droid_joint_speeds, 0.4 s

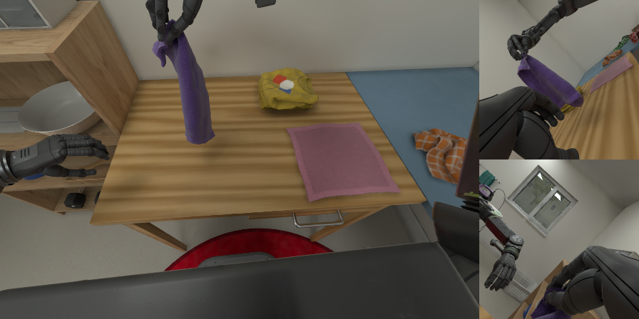R joints 129 23 -120 88 19 45 96, 471 83 1120, -7 56 -82, -10 82 57, 0, tips 14 33 105, 19 43 106, 2 40 105, -11 38 102, -24 39 92. L joints 123 112 -126 126 141 -50 -70, 360 281 921, 26 -50 -82, -37 74 -57, 40, tips 13 -13 104, 18 -66 105, 4 -66 105, -10 -66 102, -23 -68 92. Torso joints 604. Base. Head -6 57. Camera 122 -5 1265, 54 -5 -84, -10 -100 0

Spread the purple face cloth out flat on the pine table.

[-0.09, -0.25, 0.03, -0.16, 0.08, -0.10, -0.05, 1.00, 0.000, 0.000, 0.000, 0.000, 0.000, 0.000, 0.000, 0.000, 0.000, 0.000, 0.000, 0.000, 0.000, 0.000, 0.000, 0.01, 0.03, 0.04, -0.09, 0.03, -0.11, -0.04, 0.51, 0.000, 0.000, 0.000, 0.000, 0.000, 0.000, 0.000, 0.000, 0.000, 0.000, 0.000, 0.000, 0.000, 0.000, 0.000, 0.000, 0.000, 0.000, 0.000, 0.00, 0.00]
